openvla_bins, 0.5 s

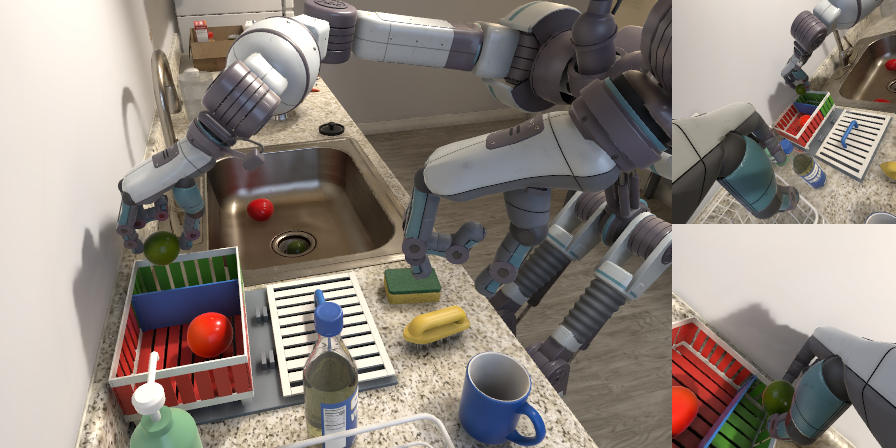R -270 27 715, -18 80 58, -92 7 -38, 30, tips 22 23 153, 22 91 155, 9 55 79. L 110 42 430, -7 82 57, 95 22 -21, 23, tips 21 -28 153, 22 -88 155, 9 -55 93. Base. Camera 1496, -1 -83 -55

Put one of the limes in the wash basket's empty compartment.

127 140 127 114 106 157 30 128 128 128 128 128 128 128 128 128 128 128 128 128 128 128 49 128 128 128 128 128 128 128 128 128 128 128 128
